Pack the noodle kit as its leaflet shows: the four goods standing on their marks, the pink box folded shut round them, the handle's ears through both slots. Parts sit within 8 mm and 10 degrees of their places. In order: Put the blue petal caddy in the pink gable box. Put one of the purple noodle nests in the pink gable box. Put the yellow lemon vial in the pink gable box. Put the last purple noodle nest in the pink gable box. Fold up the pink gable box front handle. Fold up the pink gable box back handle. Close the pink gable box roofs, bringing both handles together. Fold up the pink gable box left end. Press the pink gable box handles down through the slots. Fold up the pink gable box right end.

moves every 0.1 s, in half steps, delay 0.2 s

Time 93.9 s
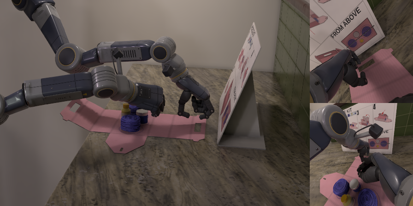C519 R501623607509562578600493494000t514543622i521552626m504550625r487551621l473553609e395611554 L533637610496600501401496513015t517474607i517432608m506456574r490460566l479461560e436599640

L497506503t500498499i500503499m500500499r500499500
L490500501t500499500i499499500m500500501r500500501l500500501
L482498504i500499500
L479498504
L479498504
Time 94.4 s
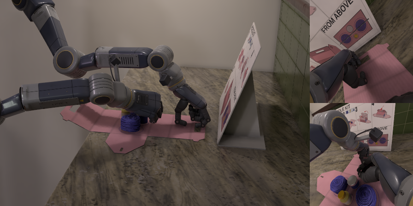C519 R500625606509562578600493494000t514543622i521552626m504550625r487551621l473553609e394612555 L532642610496600501401496513014t517474606i517433607m506457574r490460566l479461560e434601640

L480498503
L483498503
L489500503
Ri500498500 L496496501
L506486500i500501500
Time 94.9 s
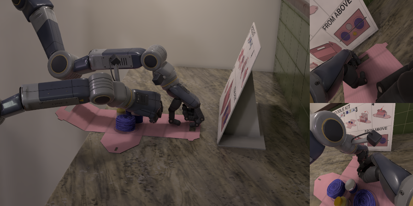C519 R500625606509562578600493494000t514543622i521552626m504550625r487551621l473553609e394612555 L527641611496600501401496513014t517474606i517432608m506457575r490460566l478461560e431604641

L516474499
L531474500
Ri500498499 L541480502500500497500
L538488502
L528494503
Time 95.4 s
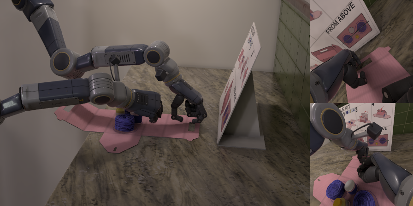C519 R500625606509562578600493494000t514543622i522552626m504550625r487551621l473553609e394612555 L531638611496600501401495513014t517474606i517433607m506457575r490460566l478461560e435600640

R496498501 L514496503499500499500
hold
hold
hold
R499516501 L499512501t501499500
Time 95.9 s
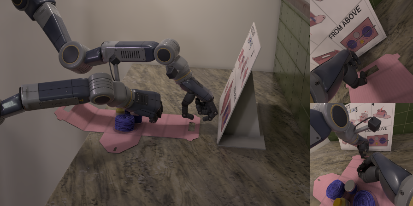C519 R500625606509562578600493494000t514543622i522552626m504550625r487551621l473553609e394612555 L538636611497600500401497513014t517474606i517433607m506457575r490460566l478461560e440596640

R501532501 L499526501500500497500t500497499i500502499m500500499r500500499l501500499
R501536501 L499528501t500498500i500502500l501500500
R499530501 L499522501t500498499i500503499l500500499
R496516501 L499512501t501495499i501505499m500500497r500500497l500500498
Lt501500500i500501500m500500501r500499500l500499500
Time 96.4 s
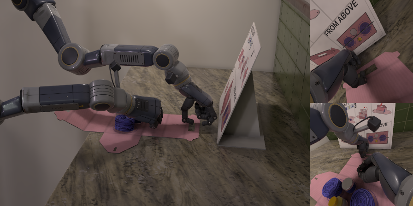C519 R501631606509562578600493494000t514543622i522552626m504550625r487551621l473553609e393613556 L538641611498600500401498513011t517471606i517434607m506457574r490460566l479461560e439597641

R497504503 Lt500501501i500499501m500500501r500500501l500500501
Rl497500500 Li499497502
Ri499497499 Li499497502r500500501
R497504503t501502500 L499504501i499497502
R497506503 Lt500501500i499496502
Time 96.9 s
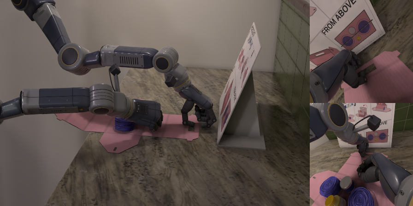C519 R501632606510562578600492494000t514543623i522552626m504550625r487551621l476553609e393613556 L538642611499600500401499513010t517471606i518436607m506457574r490460566l478461560e439598642

hold
R497506503501498501500 L500506503
hold
Li499495503
Lt500496500i500501502
Ri500498499 Lt500495500i500503501
L497506503i500504501
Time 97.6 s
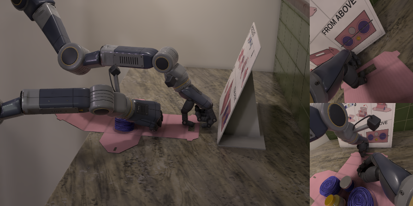C519 R501632606509561578600492494000t514543623i522552626m504550625r487551621l476553609e393613556 L538642611499600500401499513011t517472606i518436607m506457574r490460566l478461560e440597642

Rt500501500 Lt500497500i500504501
Lt500502500i500504501
Li500505501
Li501505500
Li501505500
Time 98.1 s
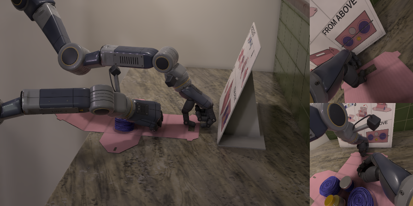C519 R501632606509561578600492494000t514543623i522552626m504550625r488550621l476552609e393613556 L538642611499600500401499513006t517469607i518440608m506457574r490460566l478461560e440597642

Li500505500
Li500504501
Lt500498499i500501499
Lt501492497i501505496m500500498r500500498l501499498
Lt501488495i502510494m500500497r500500497
Lt501488495i502512494m500500497l501499497
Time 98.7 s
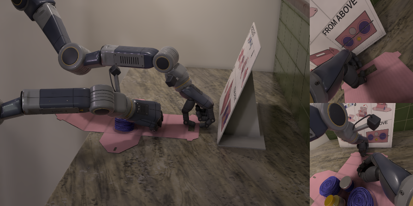C519 R501632606509561578600492494000t514543623i522552626m504550625r488550621l477552609e393613556 L539642611499600500401499513004t517470606i519444607m506457574r490460566l478461560e440597642

Lt502488494i503514493m500500497r500500497
Lt501488493i502514492m500500497r500500497l500500498
Lm500500497l500500498
Lm500500497r500500497l500500498
Rt501501500
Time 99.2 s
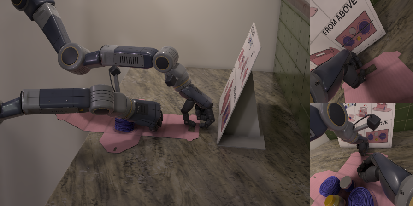C519 R501632606509561578600492494000t514543623i522552626m504550625r487550621l476552609e393613556 L538642611499600500401499513002t518467607i520443608m506457569r490460561l479460556e440597642

L497506500m500500497r500499497l500499498
Ri499497499 L496496501500500500500
L496484501500500497500m500500497r500499497l500499498
L494472500499500493500
L492466500499500490500m500499498r500499498l500499498
Ri500497499 L487464501497500489500
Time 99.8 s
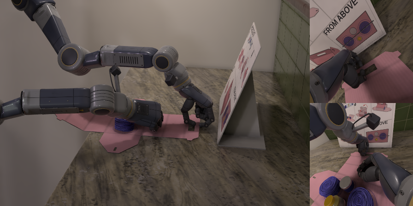C519 R501633606509561578600493494000t514543623i522552626m504550625r488549621l477551608e393613556 L538640611500600500401500513002t518467607i520443608m506456564r490459557l478459553e438599641

L484462501494500486500e472518494
L479460501487502482500i501513493r500498499e462530498
L475462503482504476500e453542510
L473468504479506473500
L473472504478506472500
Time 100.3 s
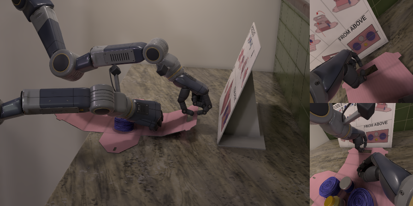C519 R501632606509561578600493494000t514543623i522552626m504550625r488549620l477551608e393613556 L536630611515599492402516512003t518468608i520445607m506455563r490457556l478458551e429606642

L473478504479506470500t501487490i501511495
L473480504480506469500
L473482504480508469500
L472482505482508467500
L469484505483508466500
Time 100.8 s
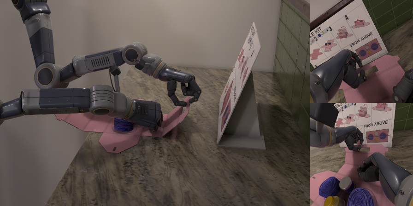C519 R501633606509561578600493494000t514543623i522552626m504550625r488549620l477551608e393613556 L530622612541587473412545512003t518468609i520445606m506455563r490457555l478458551e415619652

L469486505486506466500t502486489i501510496
L469488505489506466500
L467490504490504465500
L467492507492502466500
L469494505493502467500
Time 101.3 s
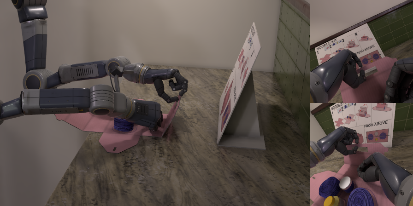C519 R501633606509561578600493495000t514543623i522552626m504550625r488549621l477551608e393613556 L524618612561568460429570510003t516468609i519445606m506455563r490457555l478458551e405625663

L476498504496500473500
L483498503497500483500t503485488i501510496m500499500
L490500501499500493500
hold
hold
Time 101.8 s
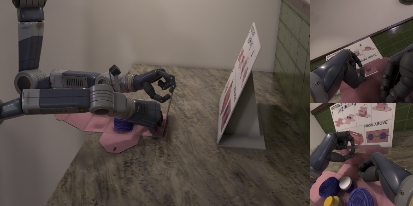C519 R501633606509561578600493495000t514543623i522552626m504550625r488549621l477551608e393613556 L518616613577547456450586507003t516468609i519445607m506455563r490457555l478458551e396627670

R499502501 L504500501500500508500t503488492i501507497
R499500501t500495500i500503500m500505500r500505501l496503501 L511500500500500517500t501496497i500503499
Rt500484501i500512502m500513501r499517503l494515502 L521504499503498525500t500501500i500499500
R499498499t500477501i501520501m500517501r498524502l496523501 L527506499504498533500t500503500i500498500
R497490489t500481501i499516500m500517500r499519500l496519501 L528506497507500535500t500504500i500497500
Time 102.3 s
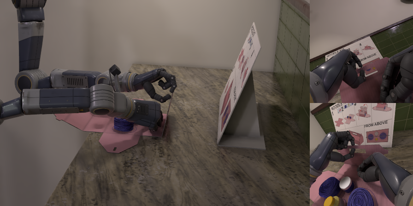C519 R501632606509561578600493495000t514542623i522553626m504553625r488552621l476551608e393613556 L519616613573553457444582507003t516468609i519445607m506455563r490457555l478458551e399626668

R495480475i499513499m500512499r501510498l497513500 L528502497507498533500t500507500i499491500m500501503r500502502l500501502
R489466460500500497500i499505499l499508499 L520490503505498525500t500507498i498488500m500502507r500501504l500501503
R483458452m500503500r501501500l500504500 L511476511503498517500t500505498m500502507r500502507l501502506
R469456446500500492500t501500500 L506468520497500517500t500501499i499494501m500501507l500501503
R455456446500502483500 L508470526491500520500m500500505r500501503l501502503
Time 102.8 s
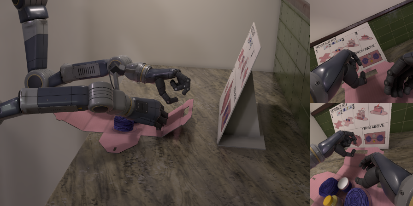C519 R500628601509561578600492494038t514520624i521574626m504573625r487573621l472574609e392613554 L526618613556573461424564510014t516475608i518436607m506456566r490458557l478459552e408624661

R441464449500502477500l500499500 L511480528490502524500t501499500r500500502l501501503
R431472453500502472500e428534515 L511488528487502527500r500500502l501501503
R425476459500502469500 L513492530487502530500m500500501
R421478463500502469500 L513494530486502531500r500500502l500500501
R418480466500502469500 L513494530486500531500
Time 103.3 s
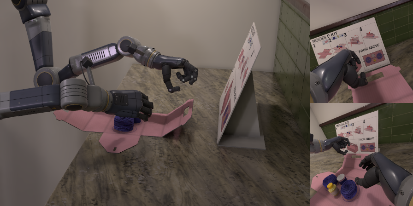C519 R488618586521559578597475492039t515520624i521574626m504574625r488574622l473576609e378619554 L528612619540580455412548506017t517476607i517430608m506457574r490459564l479461558e417620657

R415486468500500469500 L514496528487500532500r500501501
R411494478500500472500 L514496528487502532500r500501501
R408500487500500477500 L514496528486502531500
R407510499500500483500 L513496530486502531500
R407518511500498486500 L513496530486502531500
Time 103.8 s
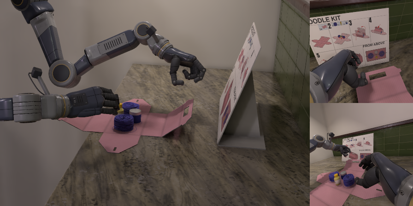C519 R463613576541549577584447489038t515520624i521574626m504574625r488574622l473576609e357627578 L532611627512581443401517503017t517476607i517430608m506457574r490460566l479461559e433611654

R408526521500498489500 L513496530486502531500
R409530525499498493500 L514496528487502532500
R414532529499496496500 L513496527487502532500
R419532529500496497500 L511498528486500531500
R433532532501498496500 L511498528486500531500
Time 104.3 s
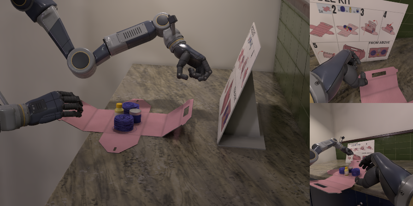C519 R441618579547545576578438489038t515520624i521574626m504574625r488574622l473576609e351625600 L534610633490573433401490504017t517476607i517430608m506457574r490460566l479461559e444603656

R452530536e500476554 L511498526487502530500
R473526535 L510498524489502528500
R491520528 L510498521490502524500
R500512517 L507498516493500518500
R500504506500498500500 L503498511494500514500
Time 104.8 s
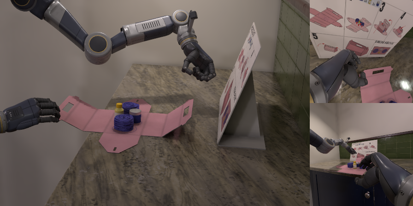C519 R426627589548544576576436489038t515520624i521574626m504574625r488574622l473576609e350618619 L537610641468556424409460509017t517476607i517430608m506457574r490460566l479461559e458589665

R497500500
hold
hold
hold
hold
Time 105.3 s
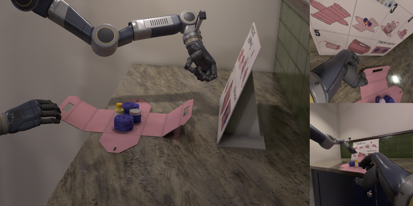C519 R426628590547544577576436490038t515520624i521574626m504574625r488574622l473576609e350618619 L538609643463550422413453511017t517476607i517430608m506457574r490460566l479461559e460586667

hold
L496496499
hold
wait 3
Le501506513
Le498510521
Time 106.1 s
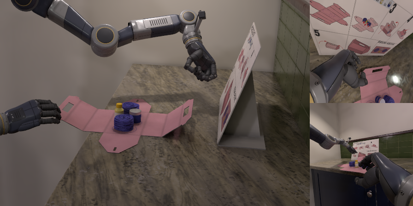C519 R426628590547544577576436490038t515520624i521574626m504574625r488574622l473576609e350618619 L538609643463551422412453511017t517476607i517430608m506457574r490460566l479461559e460587667

L497500500e498510524
Le498508518
hold
hold
hold
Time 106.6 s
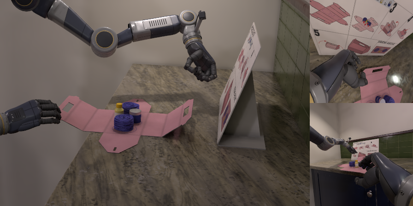C519 R426628590547544577576436490038t515520624i521574626m504574625r488574622l473576609e350618619 L538609643463551422413453511017t517476607i517430608m506457574r490460566l479461559e459589671

Li500500501
Lt500504506i499494508m499499507r500500503l500500501
Lt501516515i500481516m498490530r499500519l501504509
Lt501526517i503470515m498462547r497480547l500495534
Lt498528510i504475508m498441541r497445552l496465547
Lt498521502i504487501m499447521r498439536l490436534
Lt498511499i502494499m500475504r500452509l492443512
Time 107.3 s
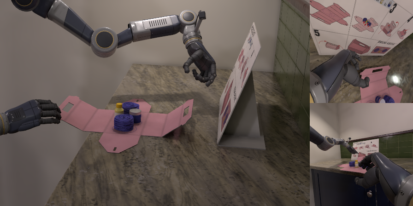C519 R426628590547544577576436490038t515520624i521574626m504574625r488574622l473576609e350618619 L538609643463551422412453511060t518495624i518405625m504437615r489454601l480463582e459589671

Lt499506499m500489500l498469495
Li501497499r500491498l501489495
Lm500496500l501494497
Ll500495498
L497500500t500494501i500506500m500507499r500507500l500503502
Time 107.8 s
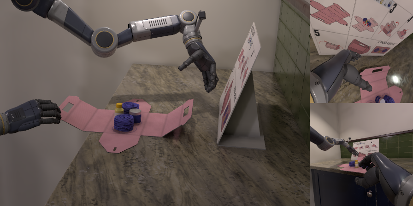C519 R426628590547544577576436490038t515520624i521574626m504574625r488574622l473576609e350618619 L538609643463551422412453511096t515512623i521397625m504394626r488394622l472397603e459589671

L496508499t500489501i500510500m500512499r500512500l500509505
L496514499t500487501i500510500m500512500r500511500l500510505
L496514499t500487500i500511499m500513500r500511500l500510504
L496514499t499488500i500512500m500513500r500511500l500510503
L496516499t499487500i500512500m500512500r500511500l500510501
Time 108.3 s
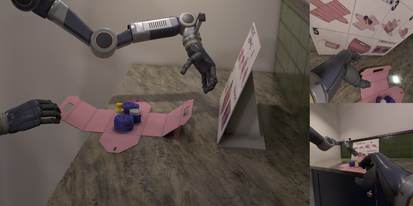C519 R426628590547544577576436490038t515520624i521574626m504574625r488574622l473576609e350618619 L538612642463551422412453511075t516498624i521409625m504407625r488406622l472407608e459590671

L496516499t500487500i500513500m500512500r500511500l500513500
L499516499500498500500t500489500i500505500m500511500r500512500l500510500
L499518499t500497500i500505500m500505500r500505500l500505500
L496520499t500498500i500503500m500504500r500505500l500502500
L496518499t500501500i500501500m501500500r500503500
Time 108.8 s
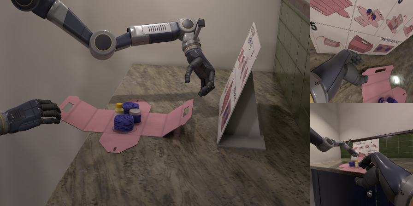C519 R426628590547544577576436490038t515520624i521574626m504574625r488574622l473576609e350618619 L538616642463550422412453511043t515482624i521424625m504425625r488423622l472423609e458592672

L496516499t501493499i500503500m500502500
L496514499t500499500i501500500m500500501
L499510499t500492499i500505500m500502500
L499508499t500501500i500499500m500501500
L497508500i500499500m500500499
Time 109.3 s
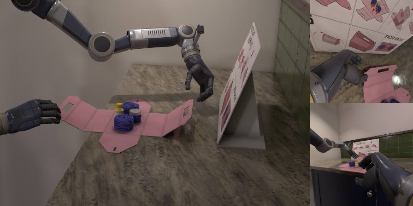C519 R426628590547544577576436490038t515520624i521574626m504574625r488574622l473576609e350618619 L537621642463550422412453511038t515479624i521427625m504426626r488426622l472424609e457593672

L496508499i500498500m500499500
hold
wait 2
L497498500
Re483504489
Re468504481
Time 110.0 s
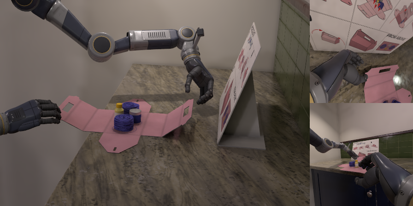C519 R426628590547544577576436490038t515520624i521574626m504574625r488574622l473576609e350618619 L538623642463550422412453511038t515480624i521427625m504426625r488426622l472424609e457594672

Re466504480
Re469504480
Re470504479
Re470502479
Re470502479
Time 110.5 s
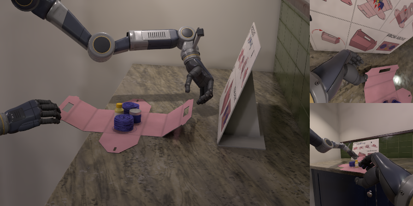C519 R426628590547544577576436490038t515520624i521574626m504574625r488574622l473576609e341619614 L537623642463550422412453511038t515480624i521427625m504426625r488426622l472424609e457594672

Re472500477
R501500504t500505500i500493499m500495500r500495500l500496500e475500480 L494500494t500496500i500505500m500505500r500506500l500505500
R513506521499500499500e482498487 L485506479
R521510535499498499500i500494500m500495500r500495500l500496500 L476510464500498500500i500505500m500505500r500506500l500505500
R521510535t500504500i500496500m500495500r500495500l500495500 L475512460t500497500i500505500m500505500r500506500l500505500
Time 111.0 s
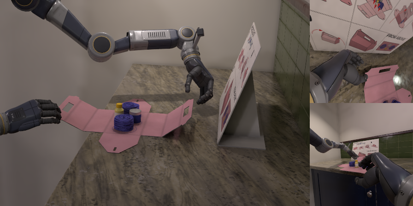C519 R427628591547544577576436490037t515521624i521573626m504573625r488573622l473575609e335619609 L537623641463551422412453511037t515479624i521427625m504427625r488427622l472425609e456594672

R517508528t500504500i500496500m500495500r500495500l500495500 L479510467t500497500i500505500m500505500r500506500l500505500
R510504516t500504500i500495500m500495500r500495500l500495500 L487504482i500505500m500505500r500506500l501505500
R501500504t500504500i500495500m500495500r500495500l500495500 Lt500497500i500505500m500505500r500506500l501505500
Rt500504500i500495500m500495500r500495500l500495500 Lt499497500i500505500m500505500r500506500l500505500
Rt500504500i500495500m500495500r500495500l500495500 Lt499496500i500505500m500505500r500506500l500505500
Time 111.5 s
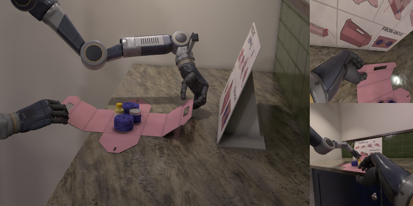C519 R432630598546544577576436491020t515528624i521563625m504564625r488564622l473567609e332618609 L533626633464551422412453510022t516474624i521436625m504436625r488438622l472434609e451600666

Rt500504500i500495500m500495500r500494500l500495500 Lt500496500i500505500m500505500r500506500l500505500
Rt500504500i500495500m500495500r500494500l500495500 Lt500496500i500505500m500505500r500506500l500505500
Rt499505500i500495500m500495500r500500499l500495500 Lt500496500i500506500m500505500l500505500
Rt499500500i500495500m500495500r500501499l500495500 Lt500496501i500506500m500505500l500505500
Rt500503499i500498499m500499499r500498499l500493500 Lt500496501i500505500m500505500l500504500
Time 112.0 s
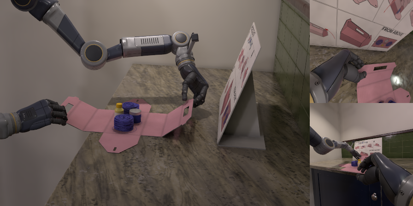C519 R432630598546544577576435491009t515533625i521556626m504557625r487558622l473560609e332618609 L533626633464550422412453510011t515469624i521443626m504443625r488447622l472441609e451600666

Rt502514495i499494497m500497498r500499500 Lt500495500
Rt503522492i499492496m501496497r500498499 Lt500493499
Rt502519493m501495497r500497499 Lt501490497i499507498m500502499r500504500l500505500
Rt502518493i499492497m501492497 Lt502479492i499514494m500504497
Rt502520492i499490496m500491496r501496498 Lt503470486i498520491m501507496
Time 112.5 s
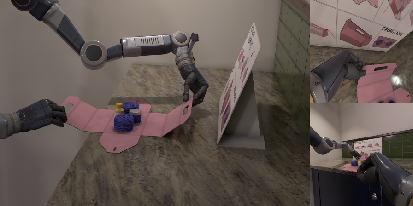C519 R432630598546544577576435491000t516538623i521550624m504555625r487557621l473551609e332618609 L533626633464550422412453510001t515464625i521447626m504450626r488449622l472447609e451600666

Rt503523490i499489495r501495498 Lt503470485
Rt503525488i499488494m500491495 L499498501i497521491m501506497
Rr500497499 Lt503472486
Rt504526488i500486494m501489495l500498500 Lt503473487i498522490m500507496
hold
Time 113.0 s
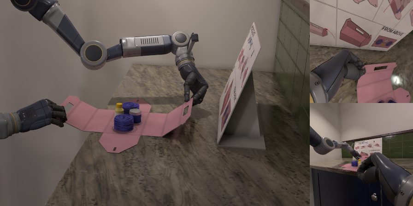C519 R432630598546544577576435491000t515539623i520550624m504555625r488556621l473551609e332618609 L532626633464550422412453510000t516460624i521448626m505451624r488453622l472451609e451600666

R504492499 L494492500
R520468497 L482474501
R535446496500498503500 L467460504
R547442493500500506500t503522491i501488494m500493496r500500501 L459456504500500503500
R551448495501500507500t502517494i501489495m500495498r500501501 L456460504500502506500t503472487i498519491m500508496
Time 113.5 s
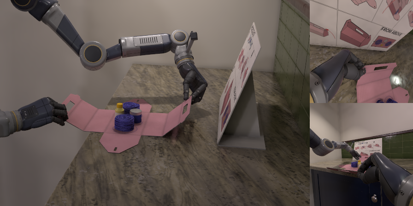C519 R435625598546544577576436491000t515539623i519550625m504552625r488554620l473549609e334620606 L530623634464551421412453509000t516461624i521449626m505451624r488453622l472452609e449602665

R542460497501500507500i501488494m500497498 L460466503501502507500
R534470497500502506500i500486494r500499500 L463472503500502508500i498517492m499510495r501505497
R531474497501502504500t499517493i500485493m500499499 L463476503500502508500
R533476496501500504500t498520491i499483492 L460478503500500508500
R535480496500500506500t497522490i497482491m501497499r500498499 L460480503500500508500t505470486i498515493m502509495
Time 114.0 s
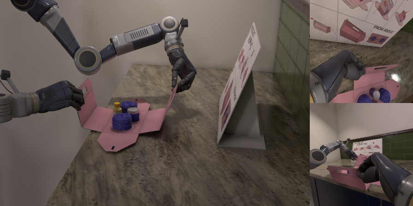C519 R446615597543546577580441491000t518540624i521553625m504549623r488554621l473549609e341624598 L521614635462550422414449509000t514462624i520451625m505450625r487451623l472452609e446604664

R537484497t496524489i496481491 L459484501500502508500
R535488499i500478489m500497498 L459488501500500508500
R535490499500500494500t496523489 L459490501499500507500
R535494499m500498499 L459494501499500507500
R537498497499500493500 L459496501500500508500
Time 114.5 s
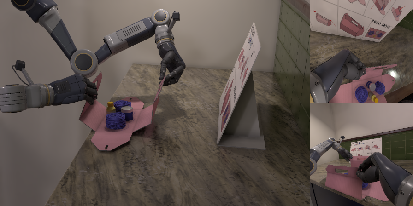C519 R457609595541548578582444491000t520541623i520554626m504547622r488552620l473549609e351627587 L510609636459548422418444508000t514462624i522452625m502450625r487451622l472452609e442607662

R537502497499500493500t495522490 L459502501500500508500
R535506499500502492500 L460506500500500508500
R531508500500502492500 L465506501500500508500
R527510499497500491500t493521490 L467508501500500508500t506469485r501503498e483518523
R525512500497500491500 L469510500500500508500e481524535
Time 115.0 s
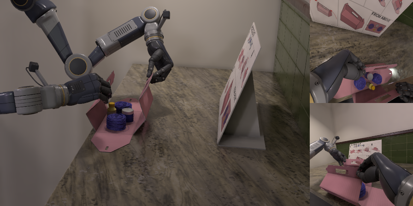C519 R467609594544545578579439491000t519541623i520554626m505548623r488552620l473549609e358628582 L500609637457546423421439508000t514462624i522452625m502451624r488453621l472452609e438611662

R523514500499500493500 L472512500499500507500e481520532
R517512500499500493500 L479510498499500507500m502509495r500501500e489514525
R510510501499502493500t493521490i499477488 L484508498500500508500e493508521
R507510501499500493500 L487508499500500508500e496506518
R507508501500500494500 L489508497e494506514
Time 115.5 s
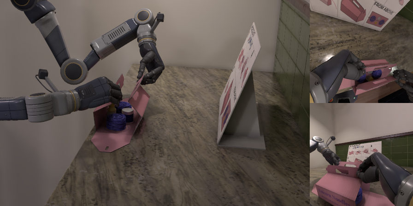C519 R473611593546544577576435492000t519541623i520554626m505548623r488552620l473549609e361627579 L494610638454544423424435508000t514462624i522452625m502450624r488453620l472452609e434615669

Rt492520491i499476488m500497498 L492506497499500504500e496504507
hold
Lm503510494
hold
hold
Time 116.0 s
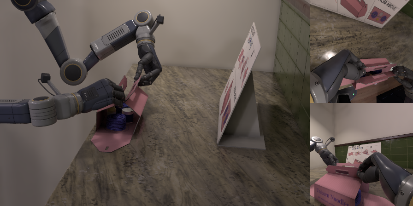C519 R475612593548542577574433491000t518541623i520554626m504548623r488552620l473549609e362627578 L492611638452542423427432509000t514462624i522452625m502451624r488453620l472452609e433616672

hold
R497496506489506500500t495513495i499484493m500498499 L497500497
R499490510479516501500t498503499i500496499m500499500 L497498497t506469485i497515493m503511494r500499501
R499488513476520501500t500499500i501501500m500501500r500501500l500501500
R497492517476520501500t500498500i501502500m500502500r500503500l500503500
